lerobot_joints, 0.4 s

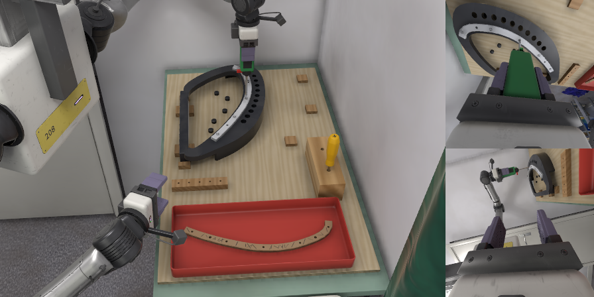R joints 15 44 -34 133 99 -43 43, 344 -70 243, 5 99 -14, -1 -14 -99, 60. L joints 63 92 -65 114 90 -88 44, 374 516 253, 0 0 -100, 38 -93 0, 42. Torso joints 359. Base. Camera 738 -718 1084, -25 68 -69, 95 33 -2
{"right_j1.pos": 14.9, "right_j2.pos": 44.0, "right_j3.pos": -33.8, "right_j4.pos": 132.8, "right_j5.pos": 99.4, "right_j6.pos": -42.7, "right_j7.pos": 42.9, "right_grip.pos": 64, "left_j1.pos": 62.5, "left_j2.pos": 91.6, "left_j3.pos": -64.9, "left_j4.pos": 113.6, "left_j5.pos": 89.7, "left_j6.pos": -87.8, "left_j7.pos": 44.3, "left_grip.pos": 44, "t1.pos": 358.7, "forward.pos": 0.0, "left.pos": 0.0, "turn_left.pos": 0.0}

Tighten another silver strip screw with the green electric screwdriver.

{"right_j1.pos": 14.7, "right_j2.pos": 44.2, "right_j3.pos": -33.6, "right_j4.pos": 132.9, "right_j5.pos": 99.6, "right_j6.pos": -42.7, "right_j7.pos": 42.8, "right_grip.pos": 64, "left_j1.pos": 61.3, "left_j2.pos": 91.6, "left_j3.pos": -65.8, "left_j4.pos": 114.0, "left_j5.pos": 88.9, "left_j6.pos": -85.8, "left_j7.pos": 44.7, "left_grip.pos": 34, "t1.pos": 358.7, "forward.pos": 0.0, "left.pos": 0.1, "turn_left.pos": 0.0}
